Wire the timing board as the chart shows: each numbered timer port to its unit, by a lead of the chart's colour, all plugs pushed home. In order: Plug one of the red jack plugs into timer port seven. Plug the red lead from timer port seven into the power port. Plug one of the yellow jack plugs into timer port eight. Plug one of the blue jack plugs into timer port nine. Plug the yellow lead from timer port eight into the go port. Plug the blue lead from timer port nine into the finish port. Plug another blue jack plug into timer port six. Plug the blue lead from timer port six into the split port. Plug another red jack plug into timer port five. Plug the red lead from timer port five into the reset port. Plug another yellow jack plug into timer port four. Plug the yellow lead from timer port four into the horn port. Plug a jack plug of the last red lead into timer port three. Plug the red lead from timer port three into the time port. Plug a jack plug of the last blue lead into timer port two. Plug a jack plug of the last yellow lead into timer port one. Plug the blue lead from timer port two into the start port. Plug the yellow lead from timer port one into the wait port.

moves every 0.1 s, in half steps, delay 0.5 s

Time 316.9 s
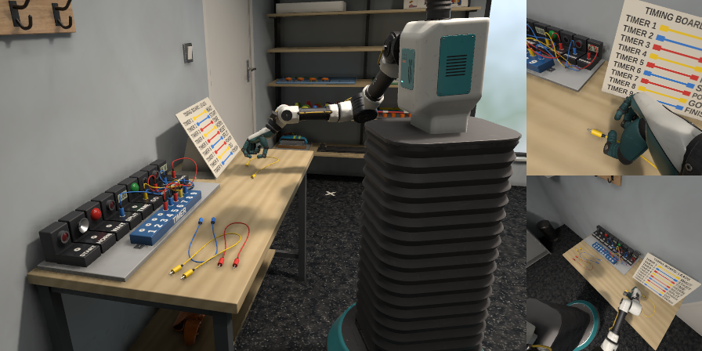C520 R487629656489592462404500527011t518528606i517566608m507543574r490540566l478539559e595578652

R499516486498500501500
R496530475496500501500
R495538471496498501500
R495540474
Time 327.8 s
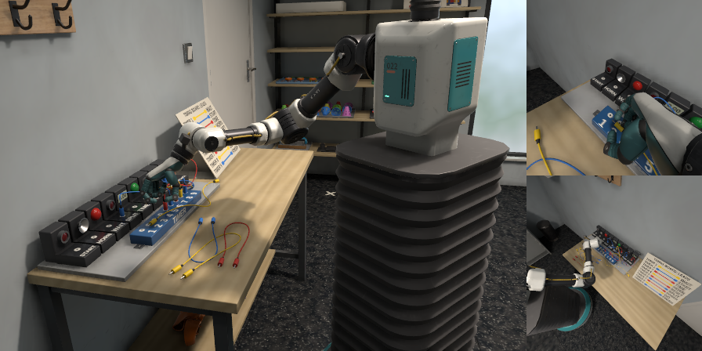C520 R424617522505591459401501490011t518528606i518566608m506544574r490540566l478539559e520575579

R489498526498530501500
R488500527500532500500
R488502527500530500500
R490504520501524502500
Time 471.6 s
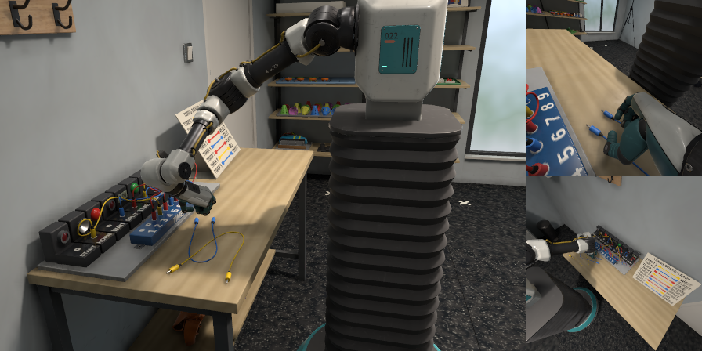C520 R446631540488591540596500529011t517528606i517566608m506543574r490540566l479539560e474544558

R497538522501494502500
R500532513
R502524503500498500500
R503514498
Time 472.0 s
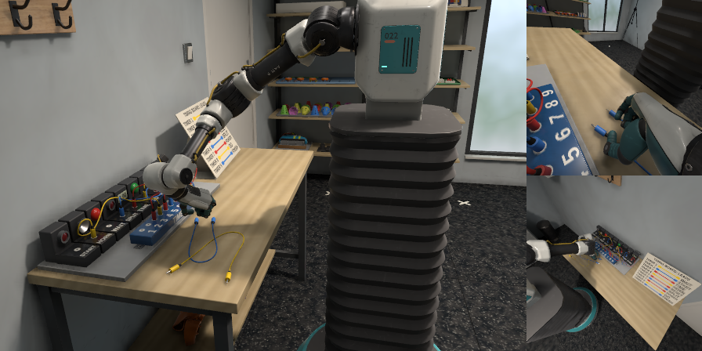C520 R445636544487591540594500533011t517528606i517566608m506543574r490540566l479539560e476547558

R503506498
hold
hold
Rt500505500i501495500
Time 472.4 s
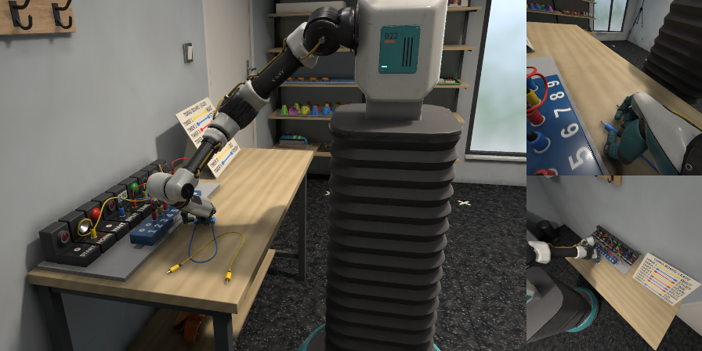C520 R444644548485591540593500536011t517528606i517566608m506543574r490540566l479539560e481556555

hold
hold
Ri500495500
Rt499501501
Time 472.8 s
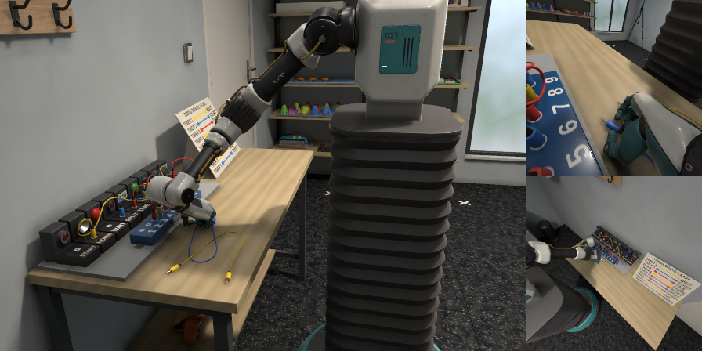C520 R444646548485591540593500536011t518528606i517566607m506543574r490540566l479539560e483558553

Rt499501501i500496501
Rt499499499i500499499
Rt500503498i501497498m500500498r500501498l500500498
Rt500506496i501495496m500500497r500500497
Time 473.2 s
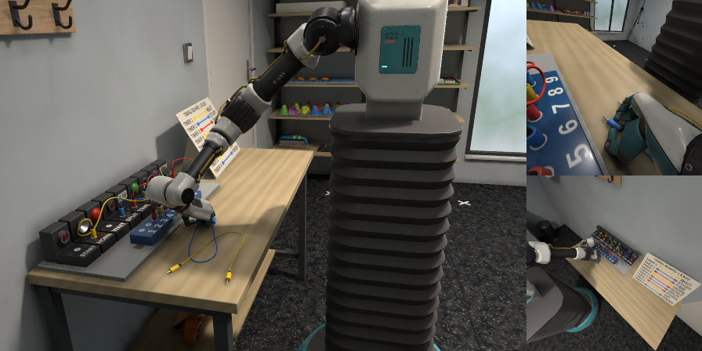C520 R444646548485591539593500536005t518533606i518561607m506543574r490540566l479539560e483558553

Rt501506498m500500497l501500497
Rt501506498i501493498m500500497r500500497
Rt501503500i501496499m500500497r500500497l501501498
Rt500502500i500497500m500500497l500500498
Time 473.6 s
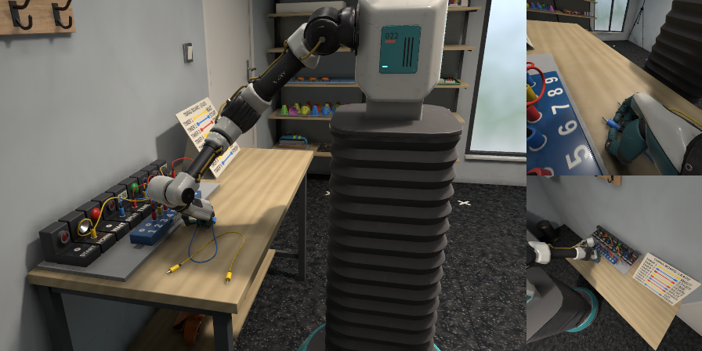C520 R444646548485591540593500536003t518533605i518559607m506543574r490540566l479539559e483558553

Rt500503499i500496499m500500497r500500497l500500498
Rt500504498i500495498m500500497l500500498
R502496499t501507497i502493496m500500497r500501497l500501498
R502486499t502513494i503488493m500501498
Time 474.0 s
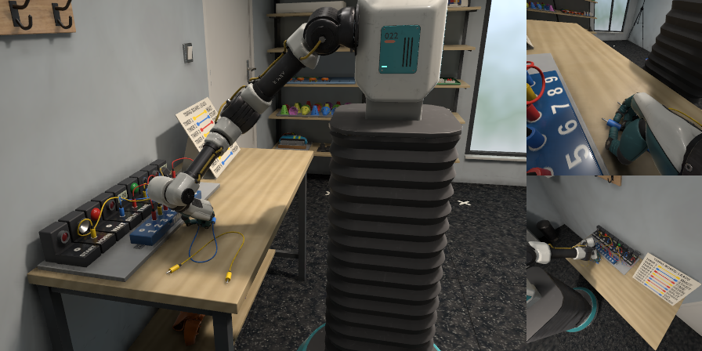C520 R444646548485591539593500536001t518535605i519558607m506543570r490540562l479539556e483558553

R502472499t502515492i503486491m500501498l500501498
R499454498501502504500t501509496i499490494m500501498r500501498
R499440498503504508500t502506497i496493496m500501498
R496436495507506512500t503508496i500492495r500501499l500501499
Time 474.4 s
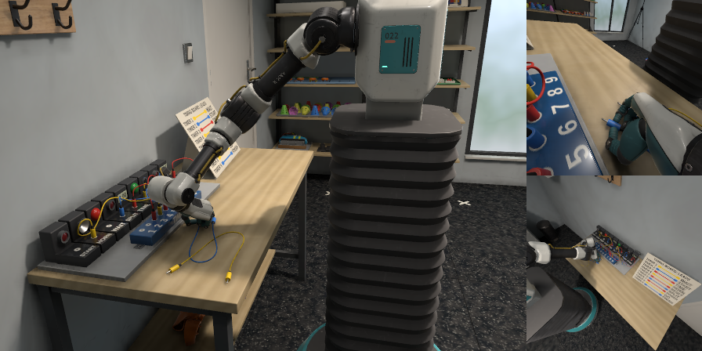C520 R444646548485591539593500536001t518535605i518558607m507543566r490540559l479540553e483558553

R497440492510508520500t503510495i502490495r500502499
R494450489512512526500i502491495
R494460489514514527500t502506497i501494496
R491466489513516530500
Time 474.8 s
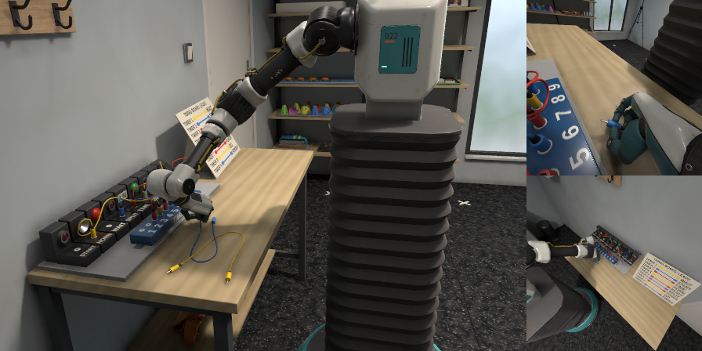C520 R444638548483590540594502535001t517535605i519557607m507545563r490541557l478541552e478549559

R491468489513516530500
R493472490512514531500
R493474490510514533500
R490474490510516533500
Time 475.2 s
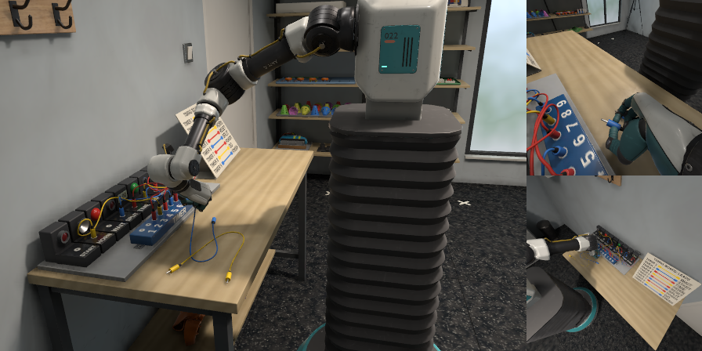C520 R442628547472583548594514530001t518535605i519557607m507545563r490543556l478542551e472538561

R490476490510516533500
R491478489508514534500
R491480489506514534500
R490480490506514534500
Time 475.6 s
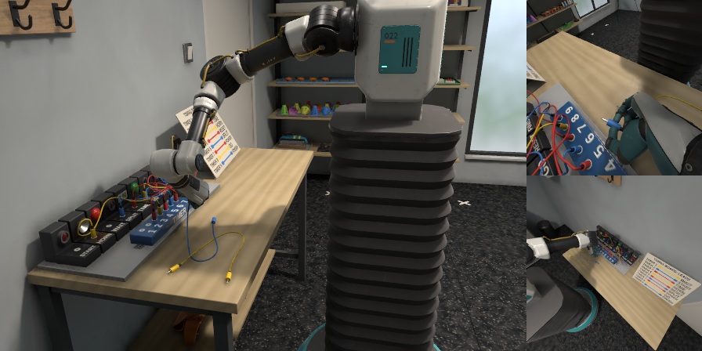C520 R440622545461570559592534521001t518535605i518557607m507545563r490543556l478542551e469533561

R490480490506514534500
R490480490504514535500
R490480490501514534500
R490482490500514533500
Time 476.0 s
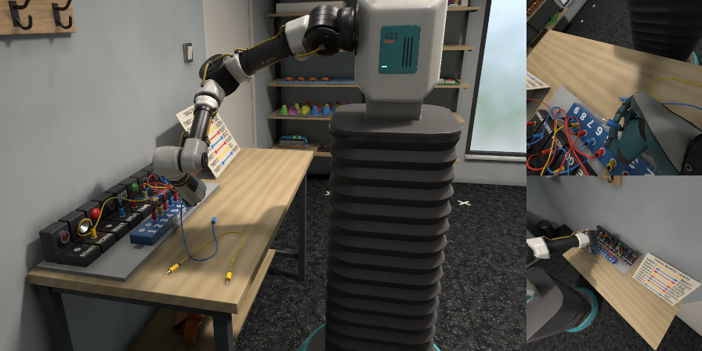C520 R437617543451554569581557513001t518535605i518557607m507545563r490543556l478542551e469532560

R488484491501514534500
R490486490500514536500
R491486492498512534500t501507497i502492496
R488484491496512534500t501506498i501493497
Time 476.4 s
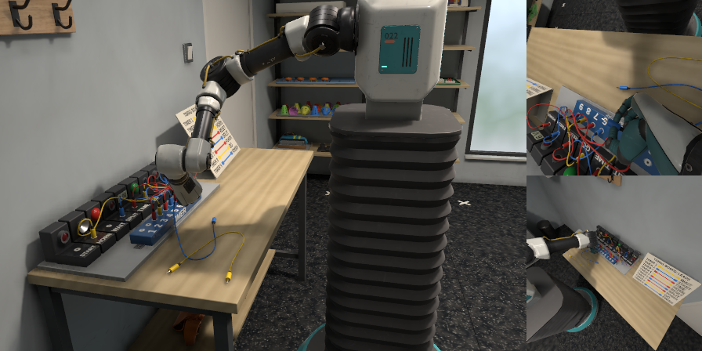C520 R434613541448539576565575506001t518535605i518557607m507545563r490543556l478542551e469533560

R488486491496512534500
R488486491494512535500i501493496
R488488491494512535500t501509496i502490495
R487486490493512533500t500508497i502491496
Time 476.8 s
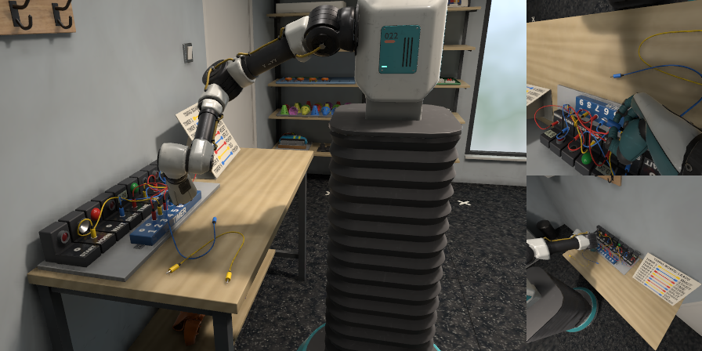C520 R431610540448526581544590500001t518535605i519557607m507545563r490543556l478542551e471537561

R490488490491512535500t501509496i502490495
R488488491490510536500t501508497i502491496
R488490491490510533500i501491495
R487492490487510533500t501509496
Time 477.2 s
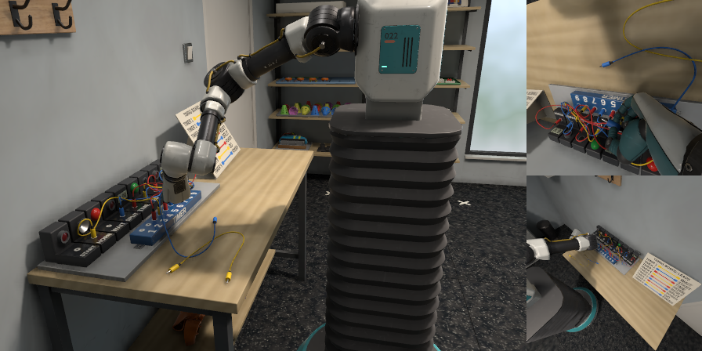C520 R428607538450516585520598493001t518535605i519557607m507545563r490543556l478542551e472539561

R488492491487510533500
R488492491487510533500
R488492491484510532500
R488494491482508532500
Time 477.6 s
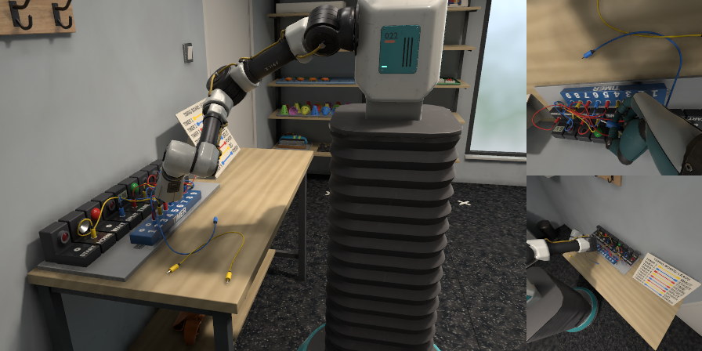C520 R426606537454511588496599485001t517535606i520557608m507545563r490543556l478542551e473540562

R488494491482506532500
R488494491483508531500
R488496491482508529500
R487496490480506530500
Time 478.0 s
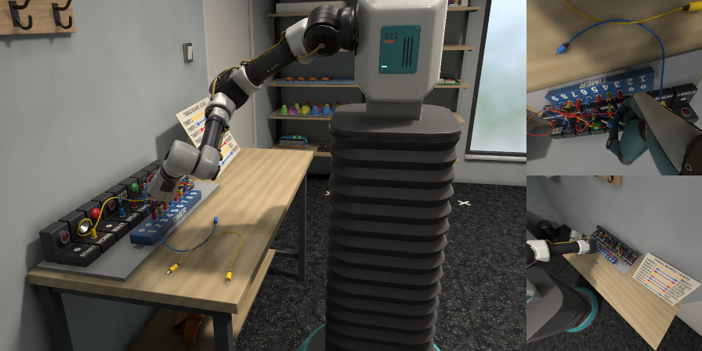C520 R423605535459510591471593477001t517535606i518557608m507545563r490543556l478542551e475543562

R488496491479506531500
R488498491478506530500
R488498491476504528500
R490500493478504527500
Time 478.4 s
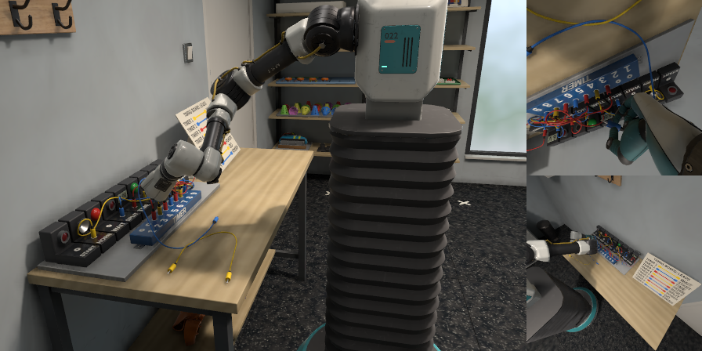C520 R420604533462514591447578466001t517535606i518557608m507545563r490543556l478542551e476544563

R490500493478504527500
R488502491475502527500
R488502491474502525500
R490506493472500526500
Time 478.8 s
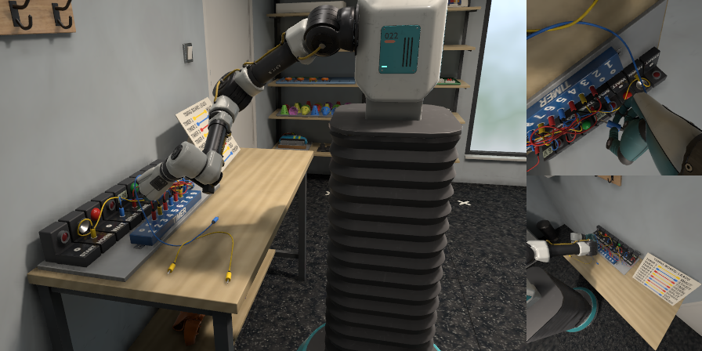C520 R417605531462521590430557457001t517535606i518557608m507545563r490543556l478542551e477545564

R490510493472500526500
R491514495474500522500t502510496i502490495
R491520495476500521500t502509496i502491495
R492524493481500517500
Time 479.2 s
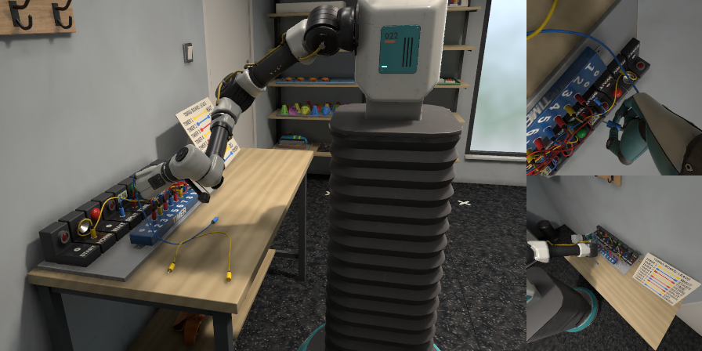C520 R414606530460529587421537451001t517535606i518557608m507545563r490543556l478542551e479546566

R496524495486500511500t502510495i502490494
R499520496492498506500t501509496i501491495
R500514497
R502506499
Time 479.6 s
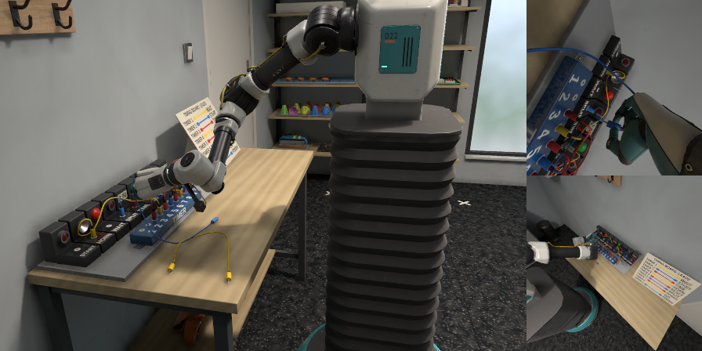C520 R411610528454539579416509447001t517535606i519557608m507545563r490543556l478542551e483550567

R502500499500500500500t502509496
hold
hold
hold
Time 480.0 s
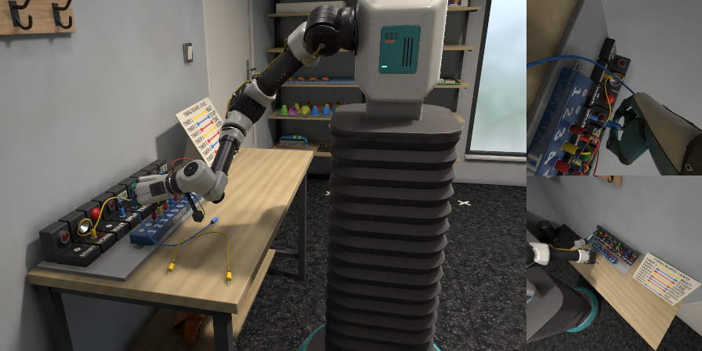C520 R410615527451542576416500446001t517535606i518557608m507545563r490543556l478542551e488556566

hold
hold
R500496497
hold
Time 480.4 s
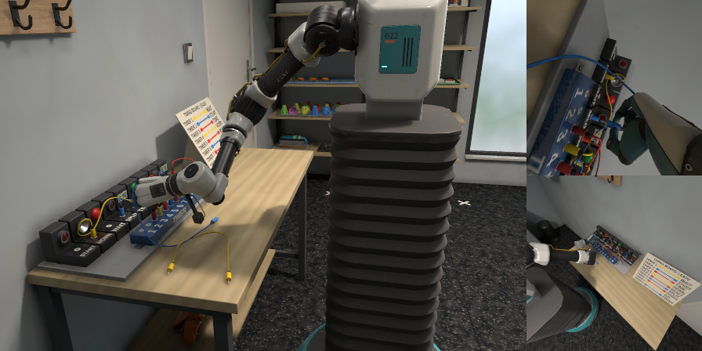C520 R410616527451542576416500446001t517535606i518557608m507545563r490543556l478542551e488556566

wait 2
R502508499498500501500
R500522497
R502534496
R504540495498500501500
R505534496
R503520498
R502508499
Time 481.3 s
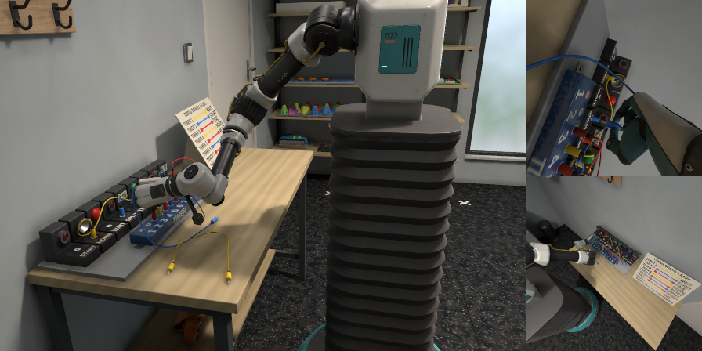C520 R410618527451542576416500446001t517535606i518557608m507545563r490543556l478542551e490558565

hold
hold
hold
hold
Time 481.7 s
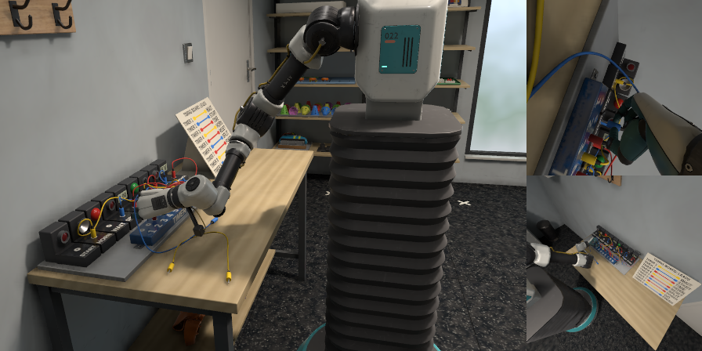C520 R410626527451543576416499446001t517535606i518557608m507545563r490543556l478542551e494564561

R502500499
R502504499
R502506499
R502506496
R502506496
hold
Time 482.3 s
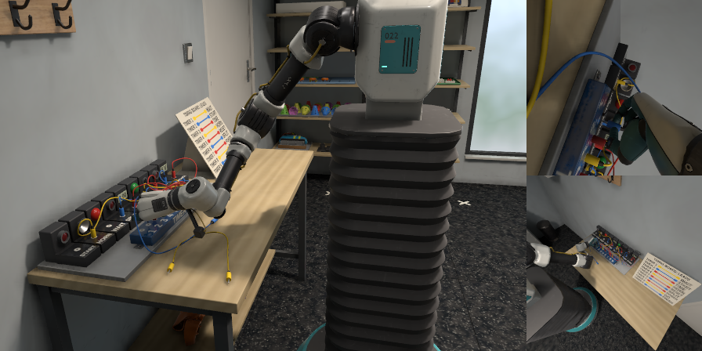C520 R410626527451543576416499446001t517535606i518557608m507545563r490543556l478542551e494565561

Rt502511495i502489494
Rt503513494i503487493
Rt503515492i503486491
Rt504517491i504484490
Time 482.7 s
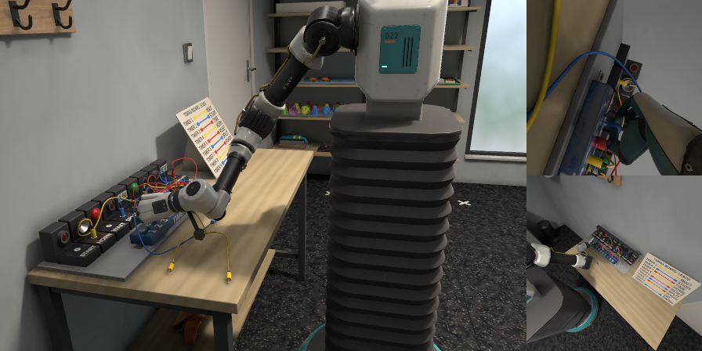C520 R410628527451543576416499446001t516535606i518557608m507545563r490543556l478542551e495566559

R503500500t504521488i504481486
R504506502t505521487i505480485
R506512501t505521487
R508516504t505521487i505479485
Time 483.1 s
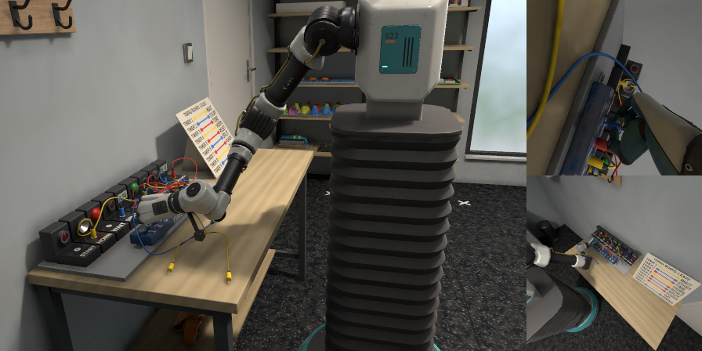C520 R410628527451543576416499446001t516535606i518557608m507545563r490543556l478542551e495566559

R509518505
R510524507
R510526507
R508520507
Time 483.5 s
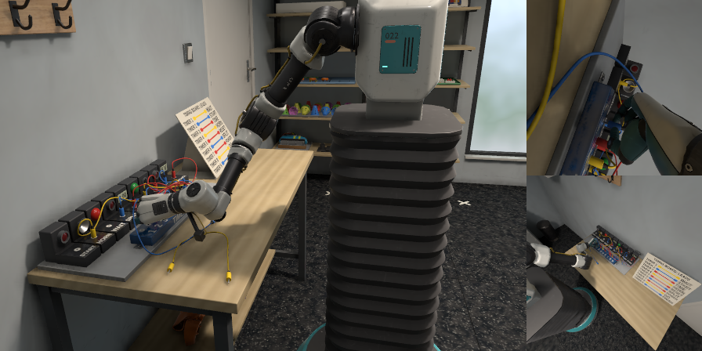C520 R410629527450543576416499446000t516536606i518557608m507545563r490543556l478542551e496567558

hold
hold
R506512505502500499500
R505506504500500500500
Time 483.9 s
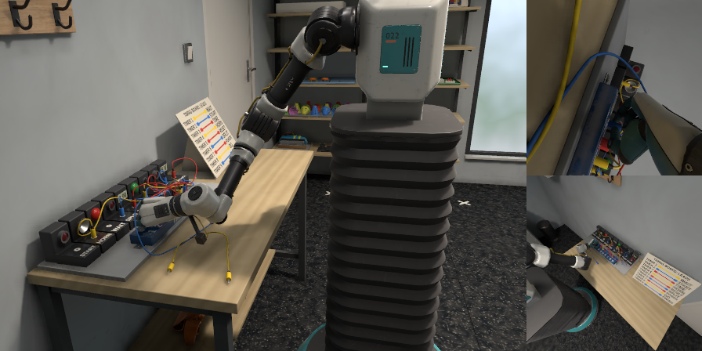C520 R411631527450542576416498446000t515537605i518558609m507545563r490543556l478542551e497568557

R503502500
R502498499t505516491i504483489
R502498499t501506497i501494497
R502498499t499499499i500501500
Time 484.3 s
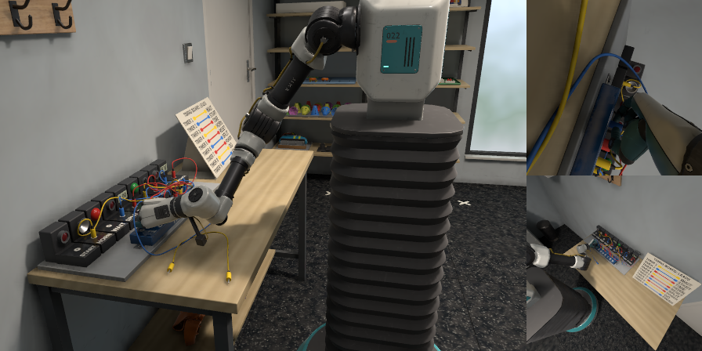C520 R411632527450542575416497446000t514537605i518558609m507545563r490543556l478542551e497568557

Rt499497501i500503500
Rt499495502i499505500
Rt501491502i499509499m500499505r500498504l501498504
Rt503493501i499507499m500499506r500499504l500499503
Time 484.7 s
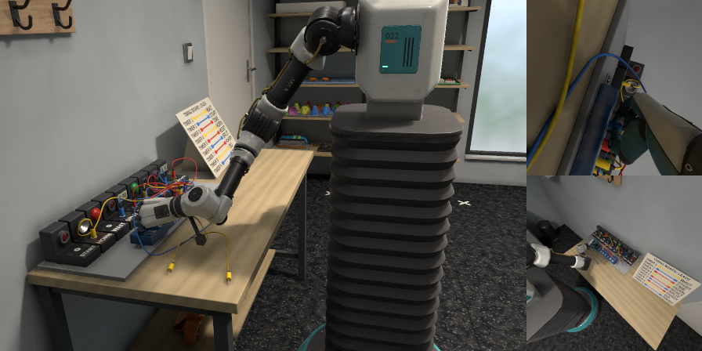C520 R411631527450543575416497446000t515536605i518557609m507545563r490543556l478542551e497568558

Rt503498499i500503499m500500506r500498507l501498506
Rt502501499i500499500m500500506l500499503
R504490495m500500505r500500503l500500503
R507480490t501501500m500499504r500500502l500500502
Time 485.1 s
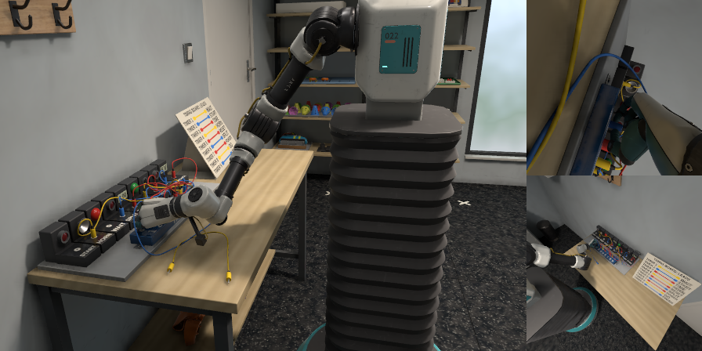C520 R411632527450542575416497446009t514530607i518563609m507545564r490542557l478541552e497568558

R511464484r500500502
R514454482l500500502
R512456483r500500502l500500502
R511466484
